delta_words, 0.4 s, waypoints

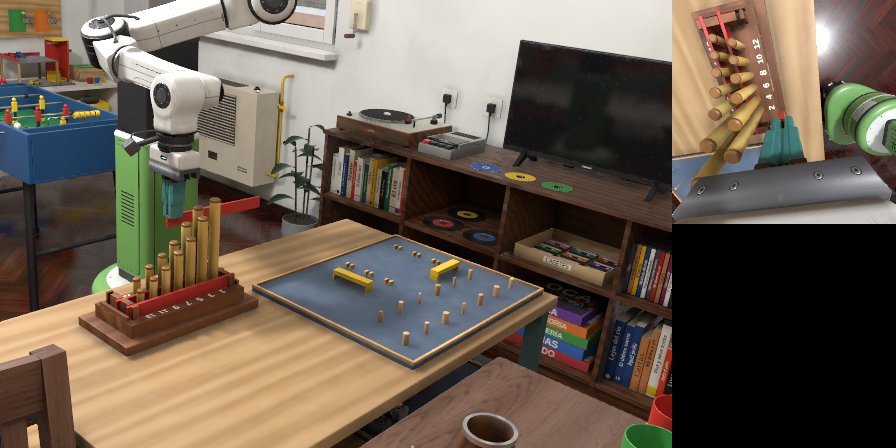R -272 481 1354, -1 100 -2, -75 0 66, 5. Base. Camera 658, 3 33 94, 100 -8 0

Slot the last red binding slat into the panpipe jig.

R left 66 down 21 near 129 tipnear 1 tipleft 1 close 5 B500500500
